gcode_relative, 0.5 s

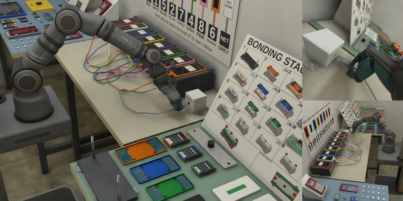R 527 -281 26, 24 2 -97, 1 -100 -2, 0, tips 15 33 90, 16 44 91, 6 37 53. Base. Camera -120 -1254 802, 41 74 -54, 88 -47 2

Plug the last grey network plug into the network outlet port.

G91 G1 X11.7 Y0.6 Z2.2 A0.0 B0.0 C-0.5 S0.1
